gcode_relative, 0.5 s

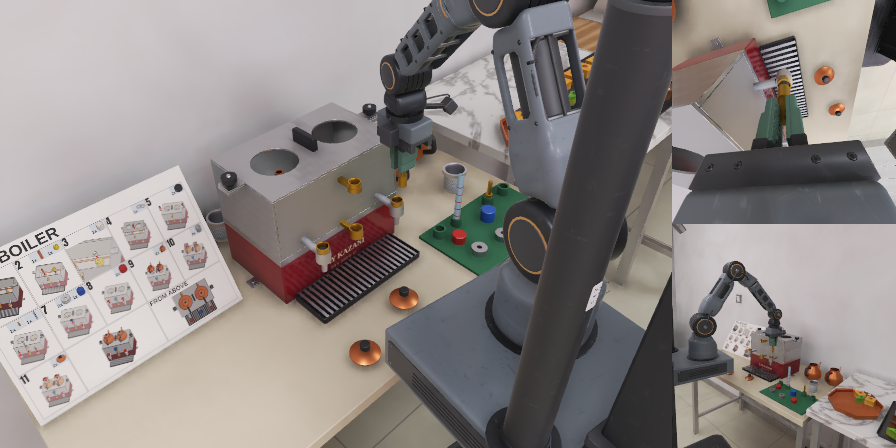R 468 -69 976, 0 -1 -100, -100 -8 0, 9. Base. Camera -268 540 1604, 66 -40 -63, -55 -83 -5

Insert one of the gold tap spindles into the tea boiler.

G91 G1 X-0.8 Y9.9 Z-18.2 A0.1 B-0.1 C3.3 S0.1
